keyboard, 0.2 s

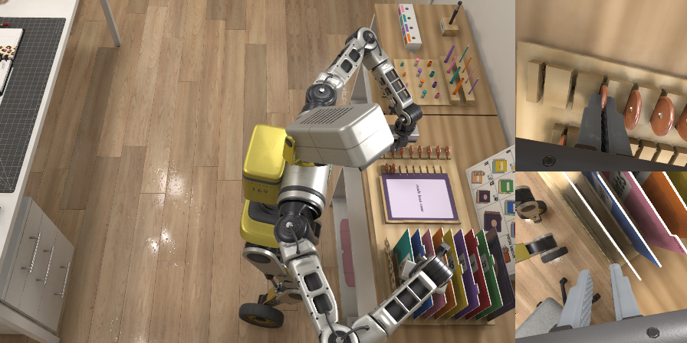R 445 1264 397, 8 98 19, 92 0 -40, 20. L 526 1463 966, 0 100 0, 100 0 0, 3. Base. Camera 2310, 1 86 51, 100 -1 0

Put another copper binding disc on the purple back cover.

L> d4 r21 s14 x3
